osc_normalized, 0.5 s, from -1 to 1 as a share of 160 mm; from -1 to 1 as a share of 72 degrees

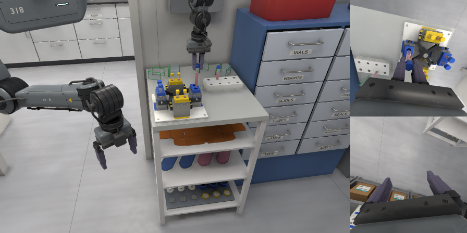R 463 14 132, 0 0 -100, 0 100 0, 94. L 263 525 219, 0 0 -100, -50 -87 0, 21. Base. Camera 1000 -174 679, -64 49 -59, 62 79 -1

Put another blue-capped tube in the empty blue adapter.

[0.000, 0.000, 0.000, 0.000, 0.000, 0.000, -1.00, -0.003, 0.002, -0.127, 0.000, 0.000, 0.000, 1.00, 0.000, 0.000, 0.000]
